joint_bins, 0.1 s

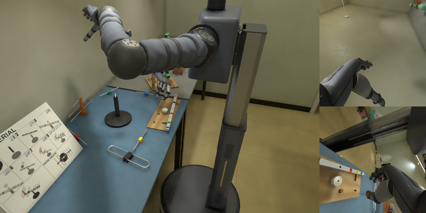R joints 41 48 -77 110 110 -59 -127, 298 -54 134, 10 59 -80, -90 39 17, 32, tips 15 24 125, 24 70 125, 6 70 125, -10 40 66, -21 40 59. L joints 117 70 -101 127 56 -26 10, 548 165 545, 79 -11 -61, -26 84 -48, 96, tips 15 12 123, 21 -106 124, 4 -106 125, -13 -107 122, -28 -104 102. Torso joints 831. Camera -51 993 792, 27 -79 -55, -95 -32 0

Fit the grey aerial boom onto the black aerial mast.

126 127 126 126 126 121 116 84 128 128 128 128 128 128 128 128 128 128 128 128 128 128 128 128 128 128 128 128 128 128 255 128 128 128 128 128 128 128 128 128 128 128 128 128 128 128 128
